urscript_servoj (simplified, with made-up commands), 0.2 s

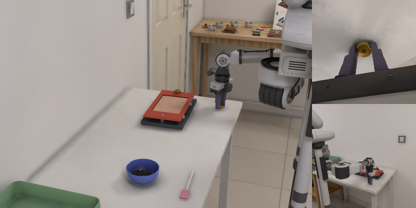R joints 113 95 -94 121 92 -85 32, 494 -334 16, 0 -1 -100, -41 -91 0, 28. Torso joints 566. Base. Camera 182 1476 825, 30 -86 -41, -95 -33 0
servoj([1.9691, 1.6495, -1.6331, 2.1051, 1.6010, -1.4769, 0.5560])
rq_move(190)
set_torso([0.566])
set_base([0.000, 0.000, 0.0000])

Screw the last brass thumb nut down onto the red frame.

servoj([1.9737, 1.6799, -1.5672, 2.1057, 1.6604, -1.5179, 0.5536])
rq_move(255)
